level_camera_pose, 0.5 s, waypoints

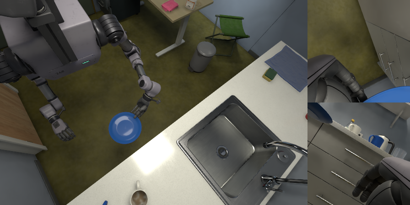R -457 1070 223, 49 77 -40, 48 -62 -62, 31, tips 15 24 124, 23 70 125, 5 70 125, -13 70 122, -33 71 109. L -36 936 314, -63 8 -77, -5 -100 -6, 0, tips 15 -39 123, 21 -52 124, 5 -52 124, -11 -49 121, -29 -51 109. Base. Camera 1791, 8 91 41, 100 -9 0
R386767306549577460548438438031t500500500i500500500m500500500r500500500l500500500 L491734328437508423495400494000t500500500i500500500m500500500r500500500l500500500 B500500500

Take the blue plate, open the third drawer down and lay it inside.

R386788306549577460548438438032 L491754328437507423496400495000t506466481i498519490m500509496r500502499
